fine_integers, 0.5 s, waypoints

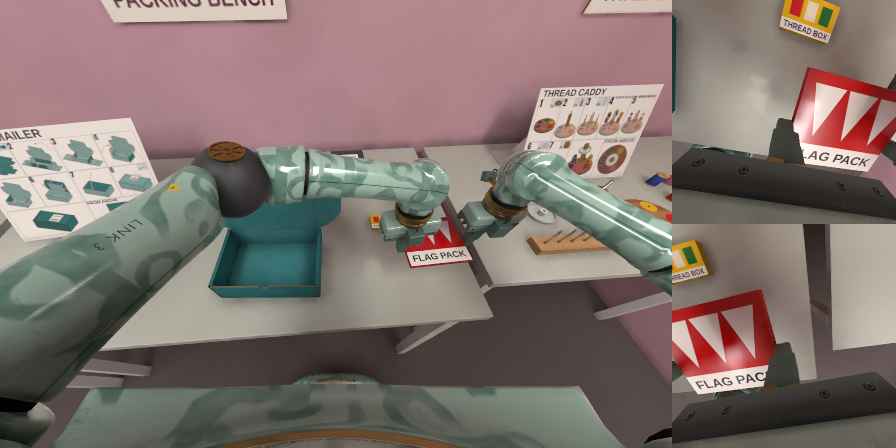R 436 -323 910, 0 5 -100, 12 -99 -5, 0. L 419 -159 909, 2 -7 -100, 12 -99 7, 0. Base. Head 0 53. Camera 137 0 1375, 60 0 -80, 0 -100 0
43580,-32333,91005,-30823,-1861,-43,0,41866,-15880,90900,30630,1928,259,0,0,0,0,-20,9258

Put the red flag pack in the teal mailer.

42065,-25224,91076,-30601,-1569,-63,49,40633,-9740,91123,30518,1563,110,49,1,19,3,-27,9259
